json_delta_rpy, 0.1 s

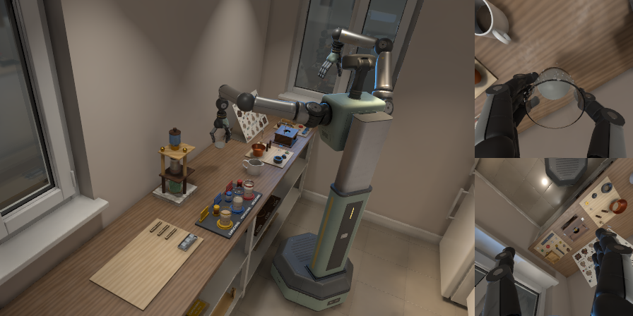R 525 -193 562, 0 0 -100, 0 100 0, 126, tips 0 -75 145, 23 74 147, 0 74 147, -23 74 147. L 470 581 195, -7 1 -100, 0 100 1, 65, tips 0 43 145, 23 -32 146, 0 -40 147, -23 -32 146. Base. Camera -1266 1270 1198, 77 -37 -52, -38 -92 9

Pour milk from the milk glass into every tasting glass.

{"left": {"grip": 0.40}, "base": {"forward": 1.6, "left": 0.7, "turn_left": -2.5}}
